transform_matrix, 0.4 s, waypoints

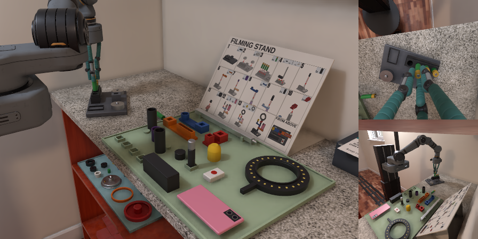R 423 383 994, -1 0 -100, -56 83 1, 17. Camera -2 -810 1386, 52 74 -43, 82 -57 -1
matrix: -0.825 -0.564 -0.006 0.423 -0.564 0.825 0.003 0.383 0.004 0.006 -1.000 0.994; gripper: 0.017

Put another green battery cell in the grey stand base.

matrix: -0.826 -0.564 -0.006 0.423 -0.564 0.826 0.003 0.383 0.003 0.006 -1.000 0.974; gripper: 0.013
